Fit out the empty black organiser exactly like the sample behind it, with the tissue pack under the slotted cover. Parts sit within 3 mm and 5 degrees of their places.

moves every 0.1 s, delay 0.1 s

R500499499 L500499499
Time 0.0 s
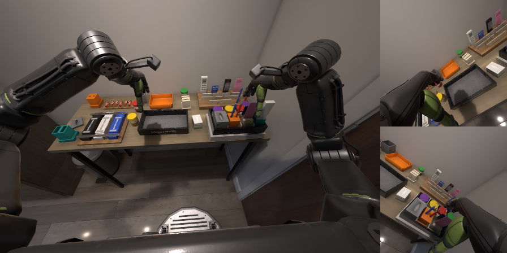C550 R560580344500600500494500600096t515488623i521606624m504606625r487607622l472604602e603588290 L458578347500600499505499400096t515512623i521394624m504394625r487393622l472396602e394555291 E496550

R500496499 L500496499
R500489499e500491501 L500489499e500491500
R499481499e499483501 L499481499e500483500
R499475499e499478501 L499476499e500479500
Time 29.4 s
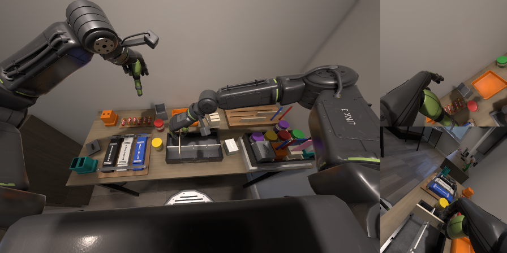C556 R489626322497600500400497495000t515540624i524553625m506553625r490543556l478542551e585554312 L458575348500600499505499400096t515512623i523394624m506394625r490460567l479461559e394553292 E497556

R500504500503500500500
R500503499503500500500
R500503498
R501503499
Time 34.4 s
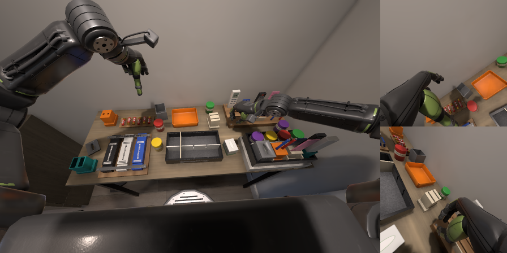C556 R562630348498600503449496586014t515532624i524561625m506562625r490540566l479539560e625554275 L458575348500600499505499400096t515512623i523394624m506394625r490460567l479461559e394553293 E497556

R543497515500519499500e504497492
R543497515500519499500
R543497515500518500500
R539500513500516500500
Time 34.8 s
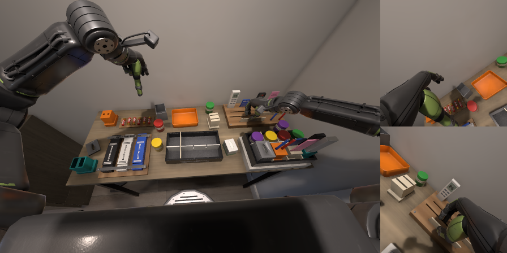C556 R582629355499600503476497597014t515532624i524561625m506562625r490540566l479539560e628553270 L458575348500600499505499400096t515512623i523394624m506394625r490460567l479461559e393553293 E497556

R525508509500511499500
R511515504500506499500
R502511500
hold
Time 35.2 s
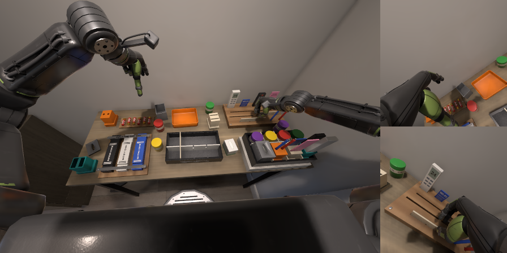C556 R594633359500600503493497600014t515532624i524561625m506562625r490540566l479539560e627555270 L458576348500600499505499400096t515512623i523394624m506394625r490460567l479461559e393553293 E497556

hold
R499498499
R499500499
R499509499
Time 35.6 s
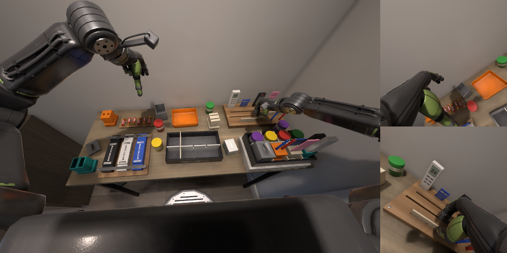C556 R594634359500600503494497600014t515532624i524561625m506562625r490540566l479539560e627555270 L458576348500600499505499400096t515512623i523394624m506394625r490460567l479461559e393553293 E497556

R500517499499500500500
R500519500
R499516500
R499509499
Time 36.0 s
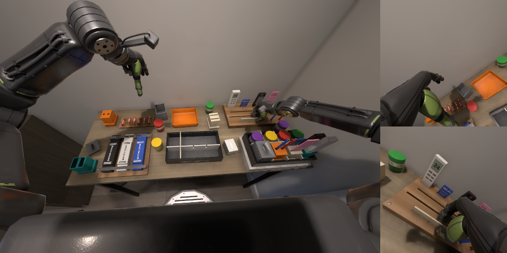C556 R595641359500600502494498600014t515532624i524561625m506562625r490540566l479539560e626557272 L458576348500600499505499400096t515512623i523394624m506394625r490460567l479461559e393553293 E497556

hold
hold
hold
hold
R498498499
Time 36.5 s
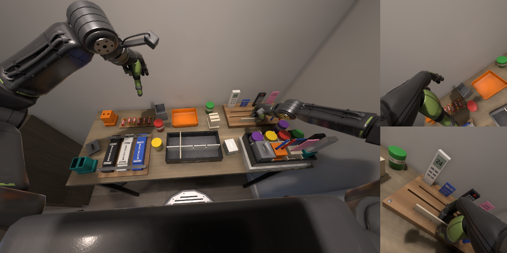C556 R594643359500600502494498600014t515532624i524561625m506562625r490540566l479539560e626558273 L458576348500600499505499400096t515512623i523394624m506394625r490460567l479461559e393553293 E497556

hold
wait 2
Rt500505500i500496500m501495500
R499498499
Ri500496500m500495500
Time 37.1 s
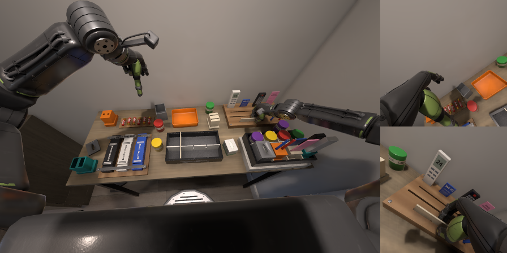C556 R594643359500600502494498600013t515533624i524560625m506561625r490540566l479539560e626558273 L458576348500600499505499400096t515512623i523394624m506394625r490460567l479461559e393553293 E497556

Rt500504500i500496500m500494500
Rt500504500i500496500m500495500
Rt500504500i500496500m500494500
Rt500499500i500495500m500500499
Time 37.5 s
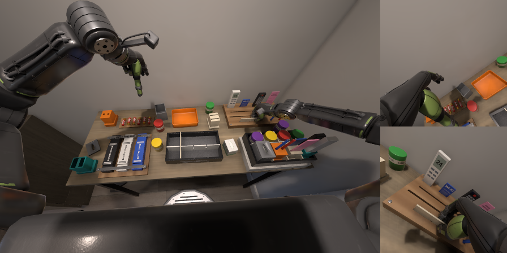C556 R594643359500600502494498600002t515538625i524555625m507554626r490540566l479539560e626558273 L458576348500600499505499400096t515512623i523394624m506394625r490460567l479461559e393553293 E497556

Rt501508497i499497499m499495497r500500499l500500499
Rt502517493i498495497m499492495r500500497l501500498
Rt503524490i497493496m499490495l501500497
R499494499t502522491i498492496r500500497
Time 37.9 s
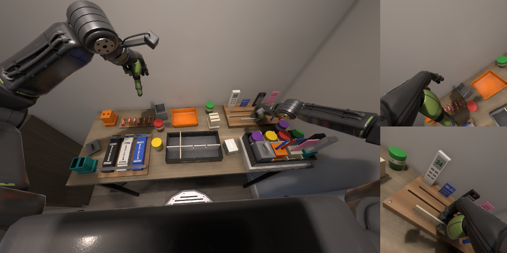C556 R594643359500600502494498600000t515538624i524553625m506553625r490540565l479539559e626558273 L458576348500600499505499400096t515512623i523394624m506394625r490460567l479461559e393553293 E497556

R499485499t502520492i498491496r500500497l501500497e501491500
R499478499m499489495e503491495
R499474498r500500497l500500498e503493495
R494471496500497500500r500500497l500500498e504490493
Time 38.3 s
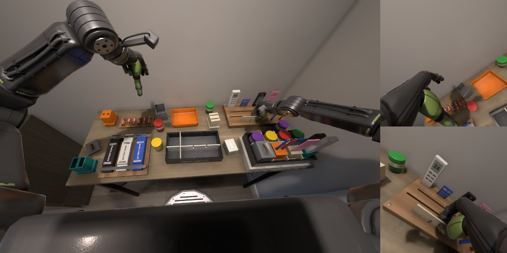C556 R594638359500600502494498600000t515540624i523553625m507553625r491540561l480539555e627556272 L458575348500600499505499400096t515512623i523394624m506394625r490460567l479461559e393553292 E497556

R487465493500492500500
R480469489500488500500r499501498l500501498
R473480486500484500500
R469490484500482500500
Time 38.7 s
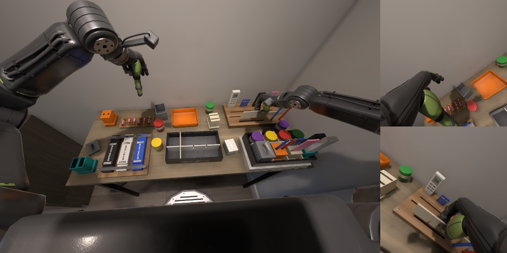C556 R589625356500600502483498599000t515540624i523554625m507553625r491540558l479539553e629552267 L458575348500600499505499400096t515512623i523394624m506394625r490460567l479461559e393553293 E497556

R468495484501481501500r500501499l500501499
R468498484501481501500
R469499483500481500500
R468499483500481500500r500501499l500501499
